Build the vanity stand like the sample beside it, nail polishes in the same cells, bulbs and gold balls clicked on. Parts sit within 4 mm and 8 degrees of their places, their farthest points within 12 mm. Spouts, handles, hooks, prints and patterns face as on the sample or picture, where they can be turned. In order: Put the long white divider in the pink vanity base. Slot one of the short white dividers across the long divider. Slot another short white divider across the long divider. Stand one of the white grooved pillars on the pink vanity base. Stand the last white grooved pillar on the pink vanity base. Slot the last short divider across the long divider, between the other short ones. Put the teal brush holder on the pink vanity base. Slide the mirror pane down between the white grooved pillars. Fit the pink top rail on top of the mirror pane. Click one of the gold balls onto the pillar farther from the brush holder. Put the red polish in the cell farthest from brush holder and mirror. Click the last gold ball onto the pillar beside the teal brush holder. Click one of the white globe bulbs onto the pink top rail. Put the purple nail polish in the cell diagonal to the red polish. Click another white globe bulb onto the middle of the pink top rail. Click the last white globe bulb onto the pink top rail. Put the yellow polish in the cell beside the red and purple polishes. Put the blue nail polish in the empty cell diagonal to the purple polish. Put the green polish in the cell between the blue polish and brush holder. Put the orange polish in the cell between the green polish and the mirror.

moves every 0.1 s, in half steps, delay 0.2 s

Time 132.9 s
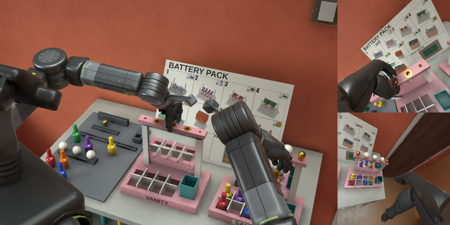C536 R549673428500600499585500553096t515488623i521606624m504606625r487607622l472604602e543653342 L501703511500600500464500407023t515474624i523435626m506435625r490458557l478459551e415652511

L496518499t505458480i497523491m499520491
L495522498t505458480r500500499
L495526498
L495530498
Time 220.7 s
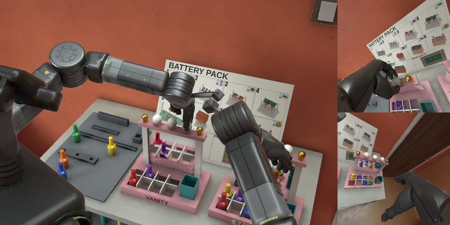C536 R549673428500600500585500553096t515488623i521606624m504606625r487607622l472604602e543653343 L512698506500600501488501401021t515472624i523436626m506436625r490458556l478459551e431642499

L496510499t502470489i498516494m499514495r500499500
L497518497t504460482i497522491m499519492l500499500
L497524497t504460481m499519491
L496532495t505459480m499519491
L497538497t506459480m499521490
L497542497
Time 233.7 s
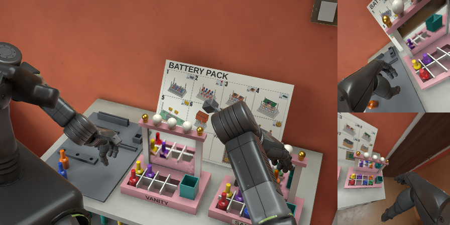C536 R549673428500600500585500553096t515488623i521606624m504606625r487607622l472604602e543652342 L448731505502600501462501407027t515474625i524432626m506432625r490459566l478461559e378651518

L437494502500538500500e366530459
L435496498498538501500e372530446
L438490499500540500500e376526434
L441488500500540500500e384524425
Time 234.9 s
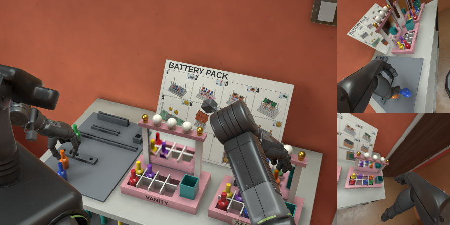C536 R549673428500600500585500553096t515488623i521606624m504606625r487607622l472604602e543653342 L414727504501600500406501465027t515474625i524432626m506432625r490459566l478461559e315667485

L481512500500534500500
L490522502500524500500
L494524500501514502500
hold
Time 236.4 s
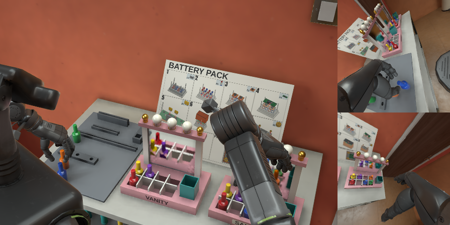C536 R549673428500600499585500553096t515488623i521606624m504606625r487607622l472604602e543653342 L409731505500600500400500493027t515474625i524432626m506432625r490459566l478461559e313668481

L500544500
L502540499
L502526499
hold
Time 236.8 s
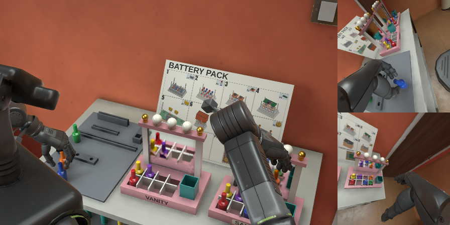C536 R549673428500600499585500553096t515488623i521606624m504606625r487607622l472604602e543653342 L409737505500600500400500493027t515474625i524432626m506432625r490459566l478461559e314667482

hold
Lt500496500i500505500m500503500
Lt500494500i500507500m500505500
L500498500t500494500i500507500m500505500
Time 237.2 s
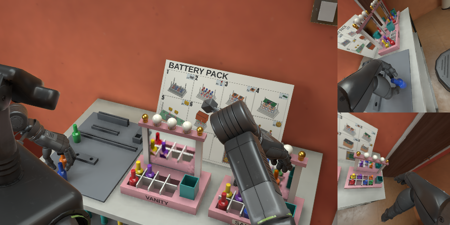C536 R549673428500600499585500553096t515488623i521606624m504606625r487607622l472604602e543653342 L409740505500600500400500493027t515474625i524432626m506432625r490459566l478461559e315667484

Lt500495500i500507500m500505500
Lt500495500i500507500m500505500
Lt500495500i500507500m500505500
Lt500499500i500503499m500506500
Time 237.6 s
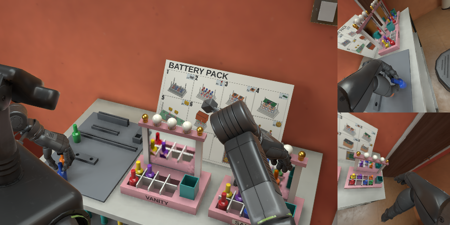C536 R549673428500600499585500553096t515488623i521606624m504606625r487607622l472604602e543653342 L409740505500600500400500493012t515467625i524441626m506439626r490459566l478461559e314667483

Lm500506500
Lt501495498i499505498m500501499
Lt501489497i499507498m500501498r500500498l501500499
L502496499t501486496i499508498m500502497r500500497l501500497
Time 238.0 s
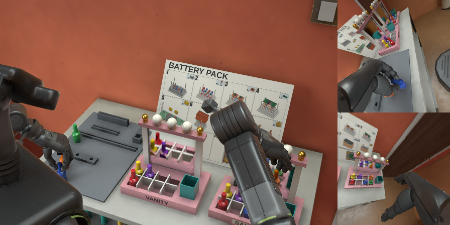C536 R549673428500600499585500553096t515488623i521606624m504606625r487607622l472604602e543653342 L409740505500600500400500493009t514468625i524444626m506444626r490459566l478461559e314667483

L502480499m500504498
L508464499i498507498m500505498r500500497l501500497
L531454493500498500500t503489497r500500497
L559454487t504488497l501499498
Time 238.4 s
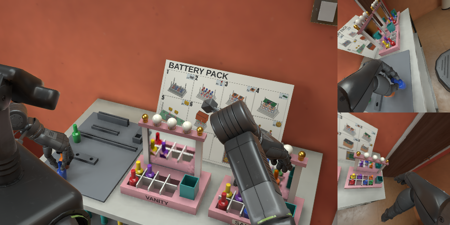C536 R549673428500600499585500553096t515488623i521606624m504606625r487607622l472604602e543653342 L409738504500600500400500493006t513465624i525446626m506442625r490460563l479461557e314667483

L586458484500498500500r500500497l500500498
L598462482500496500500l500500498
L603460480i498508497m499506497r500499497l500500498
L604460477t503487496l500499498
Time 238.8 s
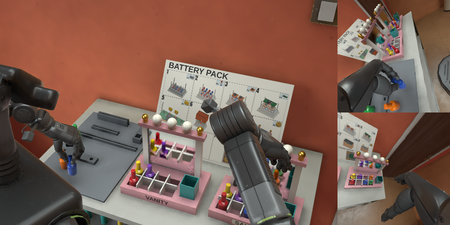C536 R549673428500600499585500553096t515488623i521606624m504606625r487607622l472604602e543652342 L421729502500600500400500492006t514465625i525446626m507442625r490460560l479460554e320665491

L603460478500498500500i497508497r500499498e605462573
L603460478499496498500t504487496l500499499e610458562
L603462480r499499499l500499499e612458551
L603468478t504486496r499499499e617466541
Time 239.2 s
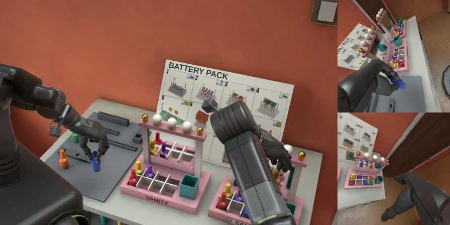C536 R549673428500600499585500553096t515488623i521606624m504606625r487607622l472604602e543652342 L440723498500600500400500490005t514465625i525446626m506443625r490459558l479460552e339659507

L606472476500498500500e622470532
L606480476500496500500i498509497r500499499e625474523
L606494476
L603510478501496497500t504485495
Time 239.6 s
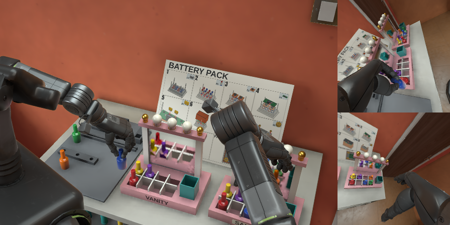C536 R549673428500600499585500553096t515488623i521606624m504606625r487607622l472604602e543653342 L464716493500600499401499488006t514465625i524446626m506443625r490458556l478459551e363652516

L591536480
L573556484
L543562491500498500500
L518552496
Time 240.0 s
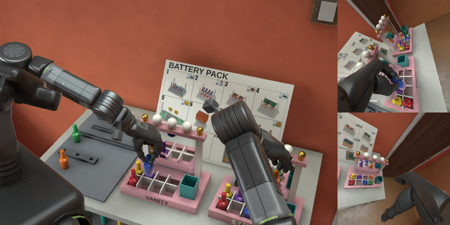C536 R549673428500600499585500553096t515488623i521606624m504606625r487607622l472604602e543653342 L484720489500600500401500486005t514465625i525446626m506443625r490457556l478459551e387651518

L500530500
hold
hold
hold
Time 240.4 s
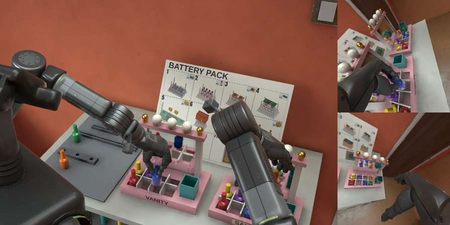C536 R549673428500600499585500553096t515488623i521606624m504606625r487607622l472604602e543653342 L488729488500600500401500485005t514465625i525446627m506443625r490457556l478459551e395658517

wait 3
L496498499i497510496
Le500496500
hold
hold
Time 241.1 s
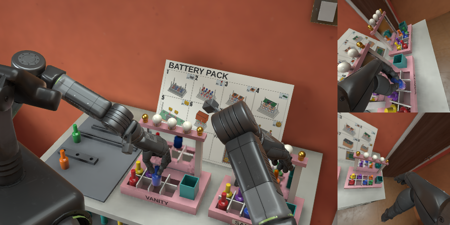C536 R549673428500600499585500553096t515488623i521606624m504606625r487607622l472604602e543653342 L488729488500600500401500485005t514465625i525446627m506443625r490457556l478459551e395658517

L498496501
hold
L496504501497500497500
L496516499492500495500
L494530500490500495500
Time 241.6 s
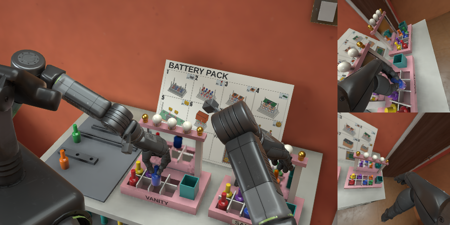C536 R549673428500600499585500553096t515488623i521606624m504606625r487607622l472604602e543653342 L488729488500600500401500485005t514465625i524446626m506443625r490457556l478459551e395657517

L496540499
L497542499497500499500t502493498i499505498m500503499
L499534498t501500500i500501500m500501500e506518498
L497522499t500501500i500499500m500499500
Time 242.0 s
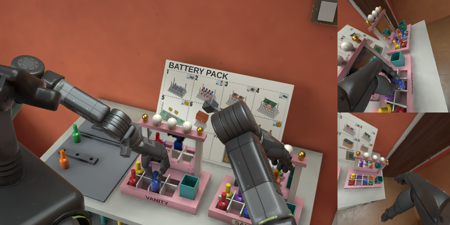C536 R549673428500600499585500553096t515488623i521606624m504606625r487607622l472604602e543653342 L487736488502600494401501485005t514465625i524446626m506443625r490457556l478459551e393662518

Lt500501500i499498500m500498500
Lt500501500i499498500m500497500
Lt500502500i500497500m500497500
Lt500507500i501486500m500491500r500500503l500500502
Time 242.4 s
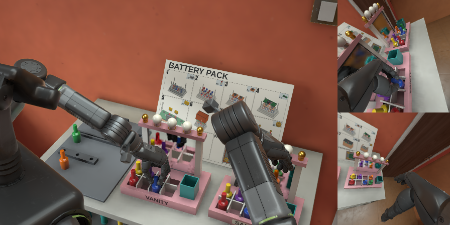C536 R549673428500600500585500553096t515488623i521606624m504606625r487607622l472604602e543652342 L487740488503600494401502485010t514467625i524443627m506441625r490457556l478459551e394665518

Lt501505500i500486499m500491500r500501504l500501503
Li499493498m500494500r500502507l501502506
Lt501500499i499501499m501500500l500501504
Li499504500m501503500r500499503l500500503
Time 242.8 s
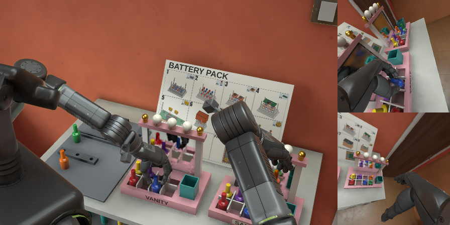C536 R549673428500600499585500553096t515488623i521606624m504606625r487607622l472604602e543652342 L487740488502600494401502485026t515472625i525431626m506432625r490458559l478459553e394665518

Lm500503500r500500502l500500502
Lr500500502
hold
L498496501r500501501l500500501
L498494501r500501501
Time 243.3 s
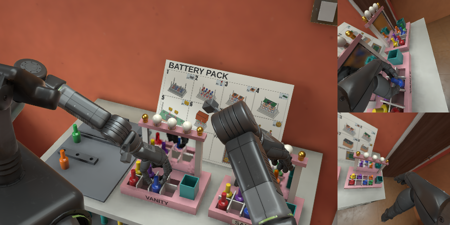C536 R549673428500600499585500553096t515488623i521606624m504606625r487607622l472604602e543652342 L487740488503600494401502485022t515472624i523435625m506435625r490459565l478460558e394665518

L498482501
L499466498l501500501
L491452499500496500500t500502500i500498500m500497500
L478450499500492500500
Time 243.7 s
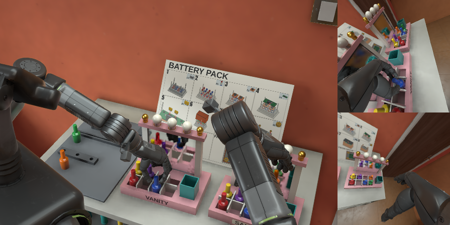C536 R549673428500600499585500553096t515488623i521606624m504606625r487607622l472604602e543652342 L487738488503600494401502485022t515472624i523435625m506435625r490460566l478460559e393664518

L454456508502486499500
L421472516503480501500e427488503
L399486526503476501500e403492501
L391498535501478502500e392500495
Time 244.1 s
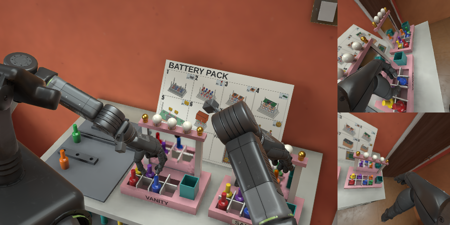C536 R549673428500600500585500553096t515488623i521606624m504606625r487607622l472604602e543652342 L481729489503600495402502478026t515474624i523433625m506432625r490460566l479460559e388660518

L392502543501480502500e386504486
L397502550501482502500e381506477
L399502556501482502500e382504468
L403500561501482502500e388506460
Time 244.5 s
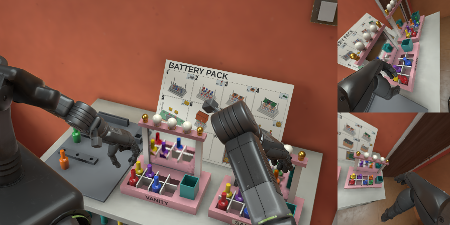C536 R549673428500600499585500553096t515488623i521606624m504606625r487607622l472604602e543653342 L460728497503600497407502463026t515474624i523433625m506432625r490460566l479460559e367659517

L409498565501484502500e396506455
L413496572501484502500
L417496577501484502500
L421494582503484501500
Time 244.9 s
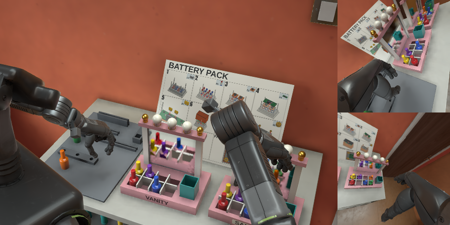C536 R549673428500600500585500553096t515488623i521606624m504606625r487607622l472604602e543652342 L441728510503600497412501452026t515474624i523433625m506432625r490460566l479460559e344661509

L427492586503482501500
L433490590501482502500
L439490595501482502500
L444490599503480503500
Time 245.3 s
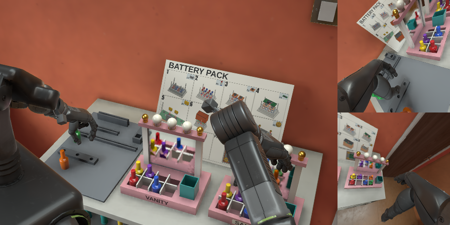C536 R549673428500600499585500553096t515488623i521606624m504606625r487607622l472604602e543653342 L425727527503600498418501442026t515474624i523433625m506432625r490460566l479460559e329663500

L453494598503478503500
L460500595501474504500
L474512575501478502500
L487526547501484502500
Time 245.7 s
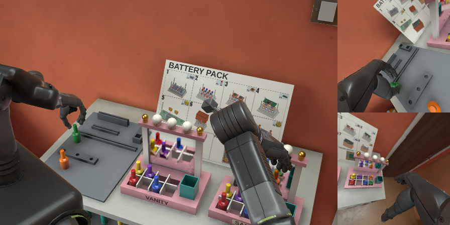C536 R549673428500600499585500553096t515488623i521606624m504606625r487607622l472604602e543653342 L414726546501600500427501431026t515474624i523433625m506432625r490460566l479460559e326663497

L495526521
L499514504
L501502497502500499500
hold
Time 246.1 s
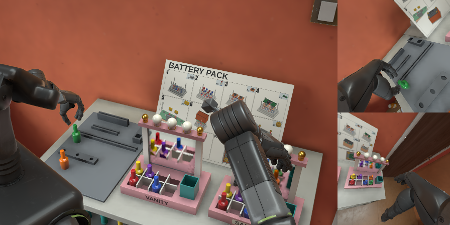C536 R549673428500600499585500553096t515488623i521606624m504606625r487607622l472604602e543653342 L411731556500600499434500425026t515474624i523433625m506432625r490460566l479460559e329663499

L499498498
L500502500
L500516500
L501532497
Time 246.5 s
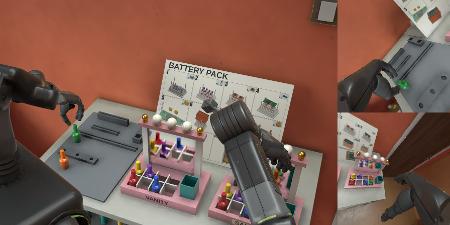C536 R549673428500600499585500553096t515488623i521606624m504606625r487607622l472604602e543653342 L411731555500600500434500425026t515474624i523433625m506432625r490460566l479460559e329663499

L501540497
L499540498
L499524498
hold
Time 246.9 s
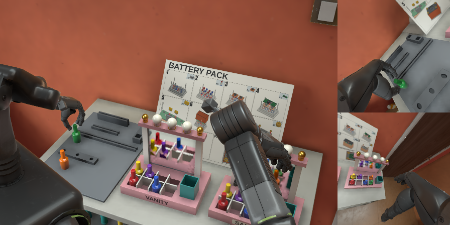C536 R549673428500600499585500553096t515488623i521606624m504606625r487607622l472604602e543653342 L411738555500600500434500425026t515474624i523433625m506432625r490460566l479460559e330664500

L502498499
Lt500498500i500503500m500503500
Lt500496500i500505500m500505500
Li500505500
Lt500496500i500506500m500505500
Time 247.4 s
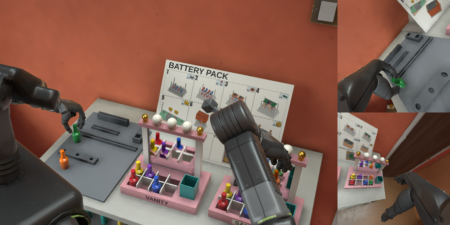C536 R549673428500600499585500553096t515488623i521606624m504606625r487607622l472604602e543653342 L411740555500600500434500425024t515473624i523434626m506433625r490460566l479460559e331664501

Li500506500m500505500
Lt500497500i500506500m500505500
Lt500497501i500506500m500505500
Lt500499501i500503500m500505500
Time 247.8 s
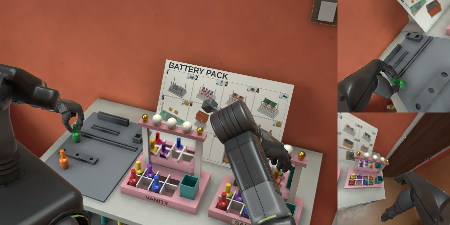C536 R549673428500600499585500553096t515488623i521606624m504606625r487607622l472604602e543653342 L411740555500600500434500425013t515469624i523441626m506440625r490460566l479460559e331664501

Lt500501500i500501499m500505500
Li500500499m500505500
Lt500494499i500504499m500501499
Lt501488497i499506498m500501498r500500499l500500499
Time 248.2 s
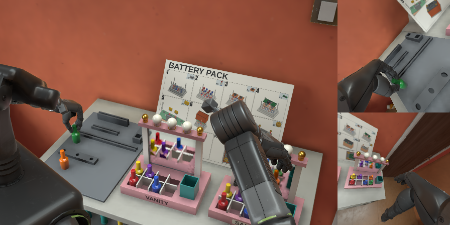C536 R549673428500600499585500553096t515488623i521606624m504606625r487607622l472604602e543653342 L411740555500600500434500425009t515469625i524443626m506445626r490460566l479460559e331664501

L499496498r500500497l500500497
L501480497t501489497i499506498m500503498
L508462493i498507498m500504498r500500497l501500497
L526448478500498500500r500500497
